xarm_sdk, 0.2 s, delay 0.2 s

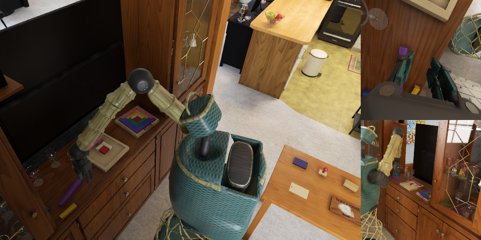R 657 113 989, 0 -1 -100, -98 19 0, 42. Base. Camera 28 827 2307, 13 -70 -70, -96 -26 8
arm.set_servo_cartesian([657.4, 113.4, 989.1, -179.7, -0.7, -100.8])
arm.set_gripper_position(318)
base.move(0.0, 0.0, 0.0)

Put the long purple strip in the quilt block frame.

arm.set_servo_cartesian([657.3, 112.9, 989.2, -179.7, -0.6, -100.8])
base.move(-0.1, 0.0, 5.1)
